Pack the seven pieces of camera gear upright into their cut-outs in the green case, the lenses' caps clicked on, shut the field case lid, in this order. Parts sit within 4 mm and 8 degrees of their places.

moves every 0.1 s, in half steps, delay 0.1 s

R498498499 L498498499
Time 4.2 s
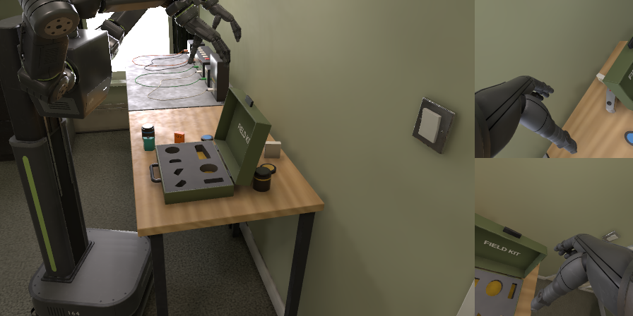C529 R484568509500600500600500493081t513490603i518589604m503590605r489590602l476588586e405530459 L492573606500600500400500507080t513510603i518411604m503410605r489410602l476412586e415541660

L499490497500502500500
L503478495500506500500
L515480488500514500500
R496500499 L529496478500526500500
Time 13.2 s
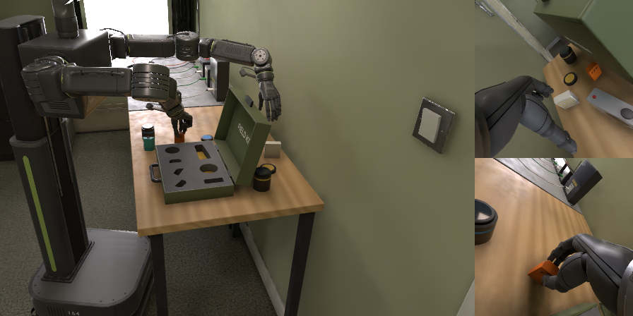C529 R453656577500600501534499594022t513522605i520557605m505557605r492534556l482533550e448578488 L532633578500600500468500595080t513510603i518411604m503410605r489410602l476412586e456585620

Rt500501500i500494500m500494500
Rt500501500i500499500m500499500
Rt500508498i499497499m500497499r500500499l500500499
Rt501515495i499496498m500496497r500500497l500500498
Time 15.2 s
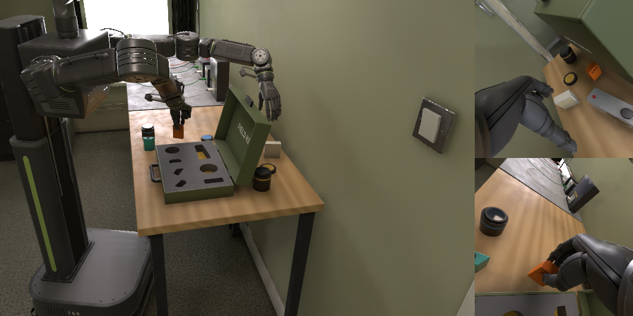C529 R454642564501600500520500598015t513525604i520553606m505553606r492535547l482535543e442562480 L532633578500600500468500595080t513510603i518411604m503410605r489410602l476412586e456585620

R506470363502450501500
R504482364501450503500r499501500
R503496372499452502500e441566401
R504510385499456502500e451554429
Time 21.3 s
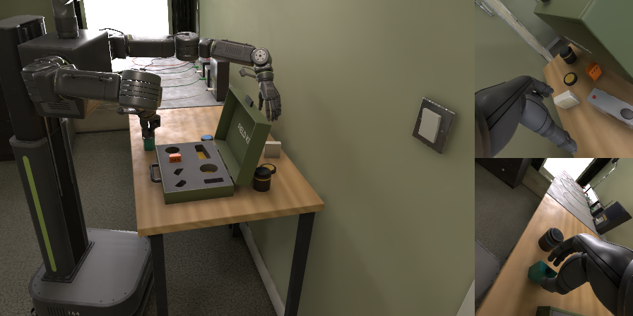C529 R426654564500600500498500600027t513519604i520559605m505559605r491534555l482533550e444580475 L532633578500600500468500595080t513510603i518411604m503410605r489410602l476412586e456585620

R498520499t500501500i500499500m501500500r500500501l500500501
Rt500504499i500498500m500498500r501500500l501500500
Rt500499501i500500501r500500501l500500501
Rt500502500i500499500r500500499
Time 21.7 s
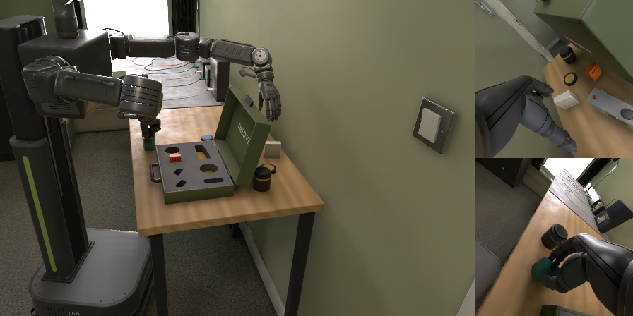C529 R426657564500600500498500600021t513523604i520557605m505557605r492534555l482533550e444582475 L532633578500600500468500595080t513510603i518411604m503410605r489410602l476412586e456585620

Rt501507498i500497499m500497499r500500498l500500499
Rt500503500i500495500m500496500r500501500l501500500
Rt500502501r500500501
Rt500498500i500501500m500501500l500500501
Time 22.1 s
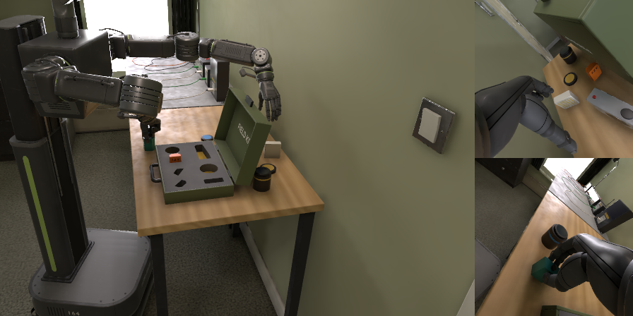C529 R426657564500600500498500600016t513526604i520554605m505554605r492534555l482533550e444582475 L532633578500600500468500595080t513510603i518411604m503410605r489410602l476412586e456585620

Rt500506498i500500499m500500499r500500499l500500499
Rt501512496i499497498m500497498r500500497l500500498
Ri499494498m500494498
Rt501510497i499493498m500493498r500500498l501500498
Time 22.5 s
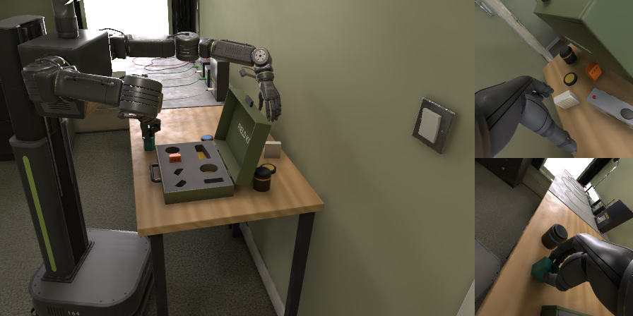C529 R426657564500600500498500600014t513528603i520555605m505555604r492534553l482533549e444582475 L532633578500600500468500595080t513510603i518411604m503410605r489410602l476412586e456585620

Rr500500498l501500498
Rr500500498
Rt501511497r500500498l500500498
Rr500500498l500500498
hold
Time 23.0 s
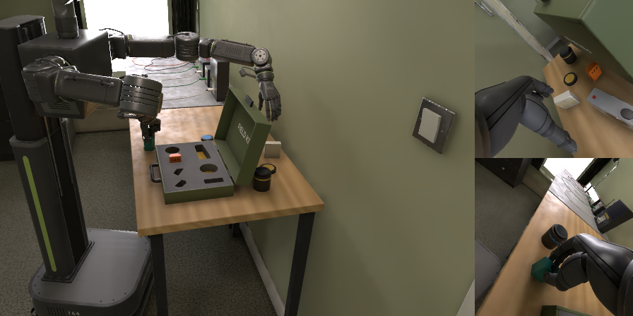C529 R426657564500600500498500600014t513528604i520554604m506554604r492534551l483533546e444582475 L532633578500600500468500595080t513510603i518411604m503410605r489410602l476412586e456585620

Rr500501498l500500498
R498490499
R499474497501502498500
R510450492501510498500
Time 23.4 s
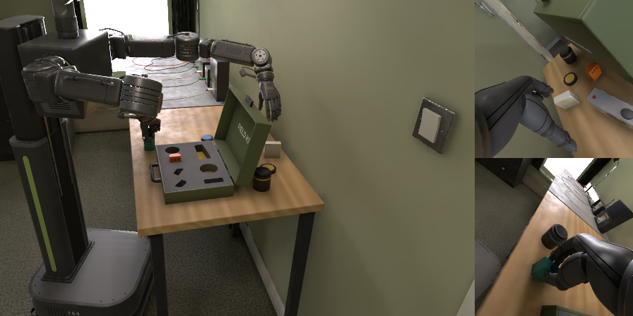C529 R426657564500600500498500600014t513528604i520554604m506554604r492534548l482533544e444582475 L532633578500600500468500595080t513510603i518411604m503410605r489410602l476412586e456585620

R524428485500524500500r499501499l500501500
R539416478500536500500e474436456
R546414470500544500500e468438455
R550418468500548500500
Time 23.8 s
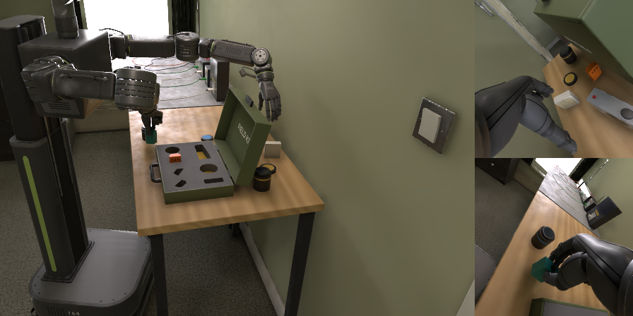C529 R429647561500600500508500600014t513528604i520554604m506554604r491535548l482534544e442575470 L532633578500600500468500595080t513510603i518411604m503410605r489410602l476412586e456585620

R551422466500548500500
R553428463500548500500t500511496i500495499r500501499l500501499
R551434459500548500500
R551442452500550500500
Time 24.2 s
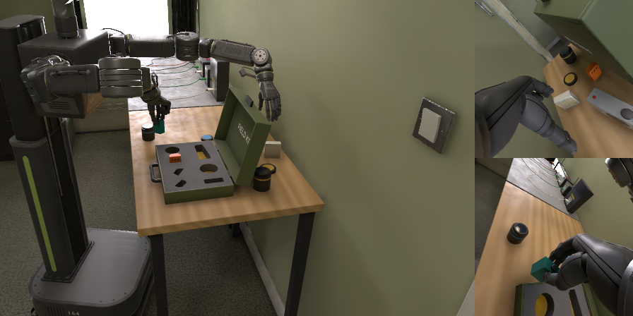C529 R438634556500600501535500594014t513528604i520554605m506554604r491535547l482534543e435566463 L532633578500600500468500595080t513510603i518411604m503410605r489410602l476412586e456585620

R550448446500550500500
R548456438498550499500
R546464430498548499500e453486452
R545474424498548499500e453494452
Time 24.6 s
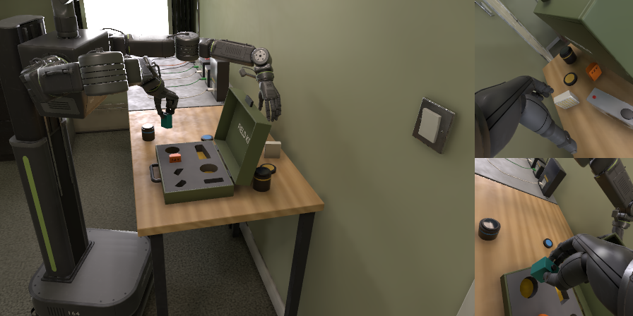C529 R447625547500600501560500580014t513528604i520554605m506554605r491536547l482535543e428562455 L532633578500600500468500595080t513510603i518411604m503410605r489410602l476412586e456585620

R542486422500548500500e454502453
R536496423500548500500e460508459
R530504429498548499500
R525512437498548499500
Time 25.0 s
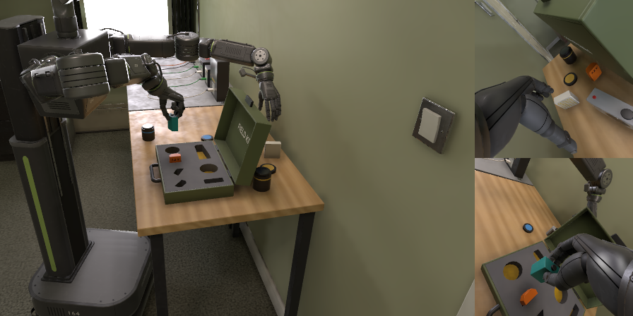C529 R454622535500600501579500561014t513528604i520554605m506554605r491536547l482535543e420562447 L532633578500600500468500595080t513510603i518411604m503410605r489410602l476412586e456585620

R520518444498548499500
R516524451498550499500
R511528454498550499500
R509530458500550500500
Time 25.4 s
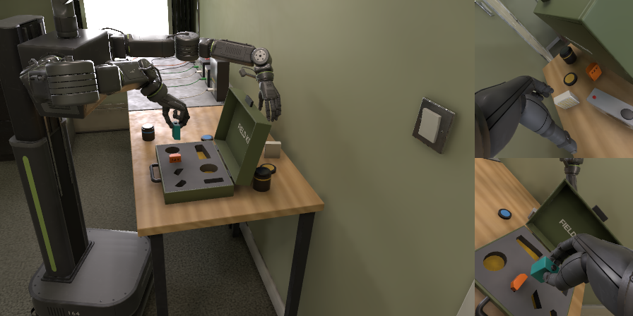C529 R458624524500600501593500537014t513528604i520554605m506554605r491536547l482535543e417565443 L532633578500600500468500595080t513510603i518411604m503410605r489410602l476412586e456585620

R506534461500548500500
R504538464500548500500e513516506
R503540466498548499500t502511497e518510512
R503544466498548499500e521500516
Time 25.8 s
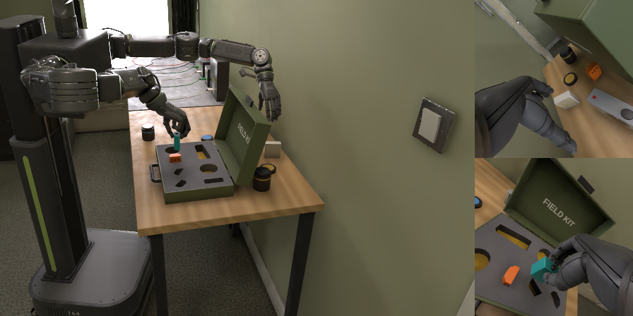C529 R459630517500600501600500509014t513528604i520554605m506554605r491536547l482535543e418568443 L532633578500600500468500595080t513510603i518411604m503410605r489410602l476412586e456585620

R503550466498548499500e526498522
R503554471500542500500t501512496i499493498m499493497e527494525
R500554478500530500500e527500528
R499542490500518500500
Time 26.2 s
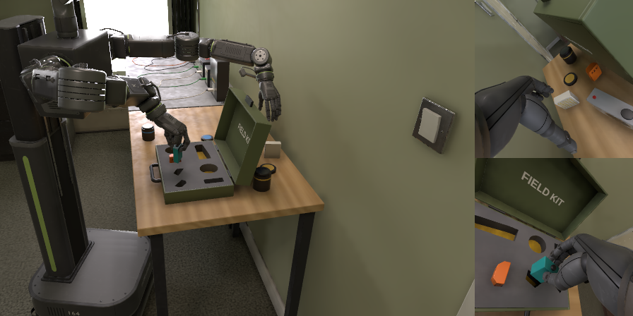C529 R460638512500600501598500482014t514528604i520554605m506554604r491536547l482535543e421568446 L532633578500600500468500595080t513510603i518411604m503410605r489410602l476412586e456585620

R498524496
hold
R498502499498500499500
hold
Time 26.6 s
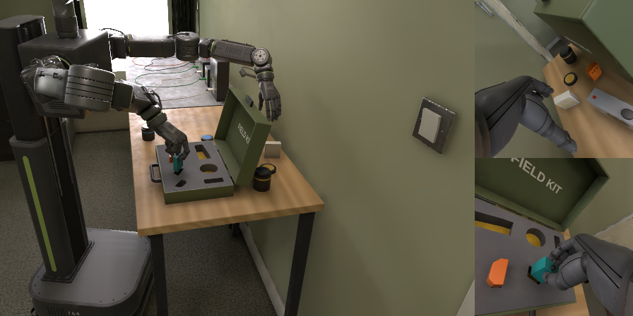C529 R460644510500600501597500475013t514528604i520554605m505553604r491536547l482535543e424569448 L532633578500600500468500595080t513510603i518411604m503410605r489410602l476412586e456585620

hold
R499500502500496500500
R498502503499492502500
R498502503497490501500
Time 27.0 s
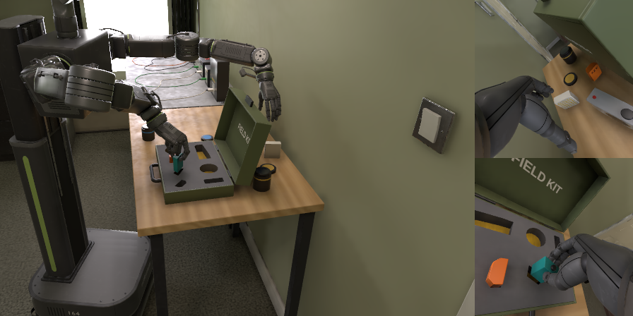C529 R460644510500600500597500476013t514528604i520554605m505553604r491536547l482535543e424569448 L532633578500600500468500595080t513510603i518411604m503410605r489410602l476412586e456585620

R498504503497490501500
R498506503
R497510501500496500500
R497514501
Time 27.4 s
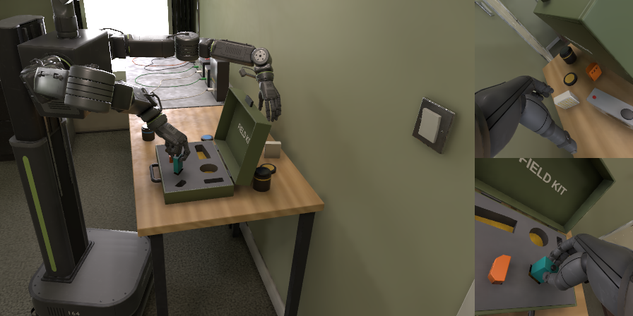C529 R460645511500600499598500481013t514528604i520554605m505553604r491536547l482535543e424569448 L532633578500600500468500595080t513510603i518411604m503410605r489410602l476412586e456585620

R497516501
R497520501
R497524501
R497528501
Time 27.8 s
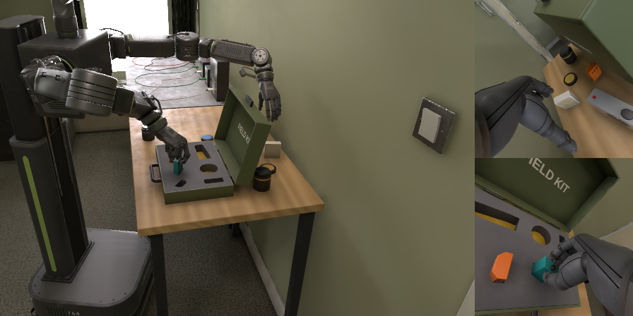C529 R460648511500600499598500481013t514528604i520554605m505553604r491536547l482535543e425571448 L532633578500600500468500595080t513510603i518411604m503410605r489410602l476412586e456585620

R497528501t500512496m500494498
R497524501
R498516499
R499508502
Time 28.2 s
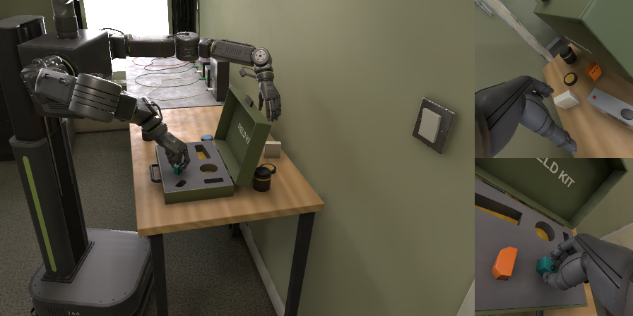C529 R460653511500600499598500481013t513528604i520554605m505554604r491536547l482535543e426574448 L532633578500600500468500595080t513510603i518411604m503410605r489410602l476412586e456585620

R499504502
hold
hold
R497498501
hold
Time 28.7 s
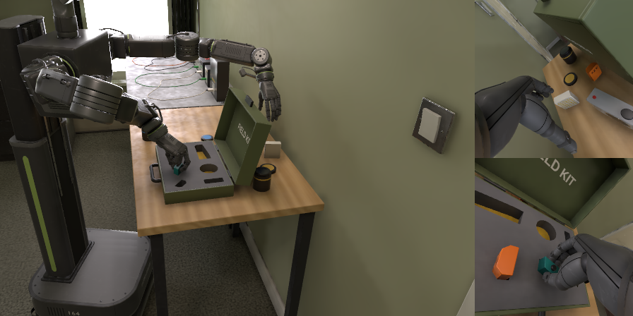C529 R460654511500600499598500481013t513528604i520554605m505554605r491536547l482535543e426575449 L532633578500600500468500595080t513510603i518411604m503410605r489410602l476412586e456585620

Rt500506498i499497499m500496499
R498500499t499500500i500499500m500499500e502494504
Rt500499500i500501500m500501500
R497498501t500499500i500502500m500502500
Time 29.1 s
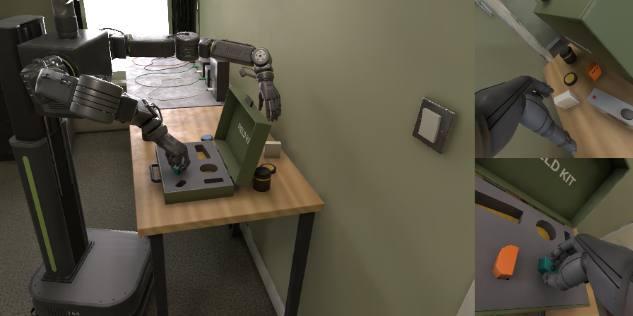C529 R460654511500600499598500481015t513526604i520554605m505554605r491536547l482535543e426575449 L532633578500600500468500595080t513510603i518411604m503410605r489410602l476412586e456585620

R497488501t500499500i500503500m500503500
R499472502t500498500i500503500m500503500
R504454501t500496500r500499501l500500501
R516438501t500496500
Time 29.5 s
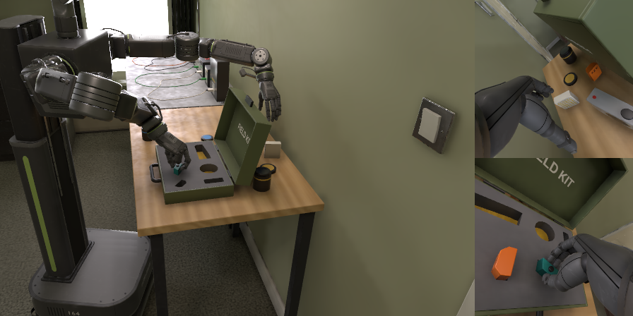C529 R460651511500600499598500481021t513524604i520558605m505557605r491536547l482535543e426574449 L532633578500600500468500595080t513510603i518411604m503410605r489410602l476412586e456585620

R536434500t500496500i500501500m500501500r500499505l501498504
R562440497r500499504l501497504e492460504
R574452496l501499504
R569468497r500498503l500500503
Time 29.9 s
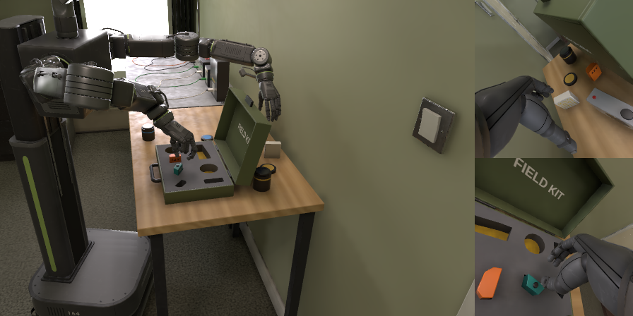C529 R467642510500600499598500481026t513520604i520559605m506559605r491534551l482533547e424568448 L532633578500600500468500595080t513510603i518411604m503410605r489410602l476412586e456585620

R549482499r500499503
R524492499r500500502
Rr500500501l500500501
Rr500501501
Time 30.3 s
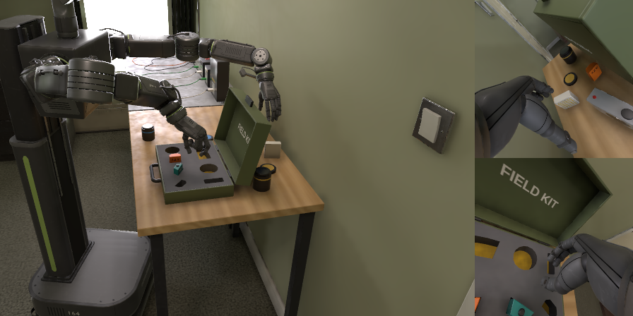C529 R475639510500600499598500481026t513520604i520559605m506559605r492533554l482533549e424565449 L532633578500600500468500595080t513510603i518411604m503410605r489410602l476412586e456585620

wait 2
R497496501e503502502 L494496501e501492491
R497484501e502484501 L494484501e501482491
R497468501e501466503 L496466499e501466491
R497450501e499452502 L496448499e500458493
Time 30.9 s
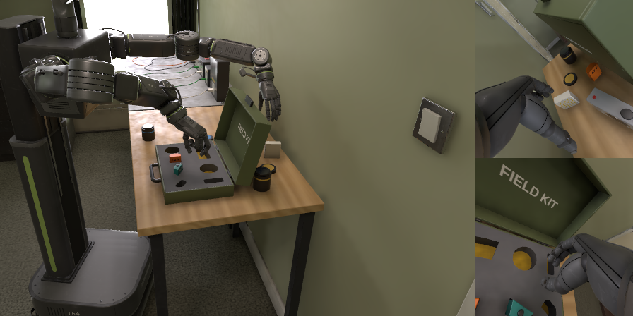C529 R475638510500600499598500481026t513520604i520559605m506559605r492534555l482533550e424565449 L532632578500600500468500595080t513510603i518411604m503410605r489410602l476412586e456584620

R497438501e497446501 L494438501e502450494
R500440500e500448500 L494442501e502452494
R500442500e500448500 L494444501e501450491
R499450502e502452501 L497450501e501454491
